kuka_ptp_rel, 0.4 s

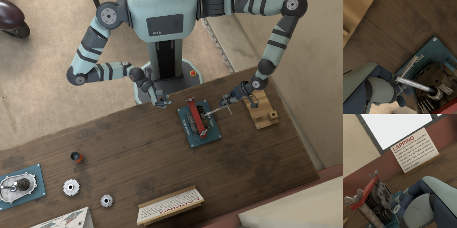R joints 50 45 57 131 -68 25 -70, 378 -15 101, 28 95 -17, 96 -29 -1, 0, tips 17 37 67, 15 40 104, 5 37 62, -8 34 55. L joints 135 58 21 115 23 -32 74, 428 195 129, 18 -95 -27, 21 -23 95, 0, tips 12 -52 97, 18 -35 102, 3 -24 94, -9 -37 47. Torso joints 770. Base. Camera 834 -45 1335, -31 2 -95, 13 99 -2

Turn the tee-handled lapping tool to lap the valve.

R: PTP_REL {A1 0.12, A2 -0.01, A3 -0.01, A4 -0.35, A5 0.23, A6 0.00, A7 0.50}
L: PTP_REL {A1 -0.48, A2 16.33, A3 -8.82, A4 9.29, A5 -17.13, A6 29.55, A7 -52.35}
